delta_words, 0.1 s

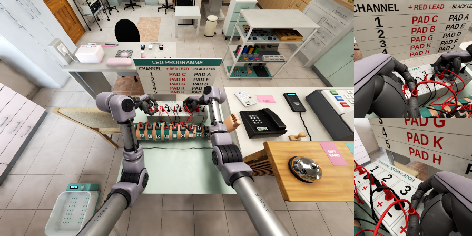R 58 643 431, -52 77 -38, -44 14 89, 0, tips 14 36 108, 22 56 110, 5 45 63, -12 43 55, -28 40 51. L -107 501 332, 58 80 -16, -5 -15 -99, 1, tips 15 -35 109, 22 -56 110, 5 -46 62, -12 -44 55, -28 -41 50. Base. Head 0 60. Camera 1571, 0 87 50, 100 0 0

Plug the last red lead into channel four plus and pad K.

R down 4 near 4 tipaway 0 open 1t503503498i500497497m500499507r500499505l501498505 L right 4 up 3 away 8 close 1t503491496i499510493m500500500r500500500l500500500 E501500
